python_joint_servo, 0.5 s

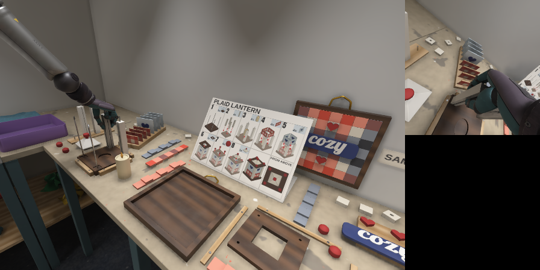R joints -53 47 -31 110 -16 -8 50, 528 212 134, 3 0 -100, 100 8 3, 18, tips 15 30 125, 23 63 126, 6 64 125, -10 43 56, -22 42 51. Torso joints 776. Base. Camera 238 -646 466, 67 62 -41, 69 -72 4
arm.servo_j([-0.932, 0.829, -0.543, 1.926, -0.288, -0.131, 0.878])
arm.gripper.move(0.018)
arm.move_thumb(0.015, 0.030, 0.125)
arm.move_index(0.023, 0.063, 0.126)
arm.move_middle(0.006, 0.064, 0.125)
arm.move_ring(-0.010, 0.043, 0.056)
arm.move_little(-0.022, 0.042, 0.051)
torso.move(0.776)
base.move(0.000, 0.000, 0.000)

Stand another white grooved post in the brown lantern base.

arm.servo_j([-0.938, 0.826, -0.551, 1.946, -0.284, -0.146, 0.876])
arm.gripper.move(0.004)
arm.move_thumb(0.018, 0.048, 0.119)
arm.move_index(0.023, 0.052, 0.122)
arm.move_middle(0.006, 0.055, 0.122)
arm.move_ring(-0.010, 0.043, 0.055)
arm.move_little(-0.021, 0.041, 0.052)
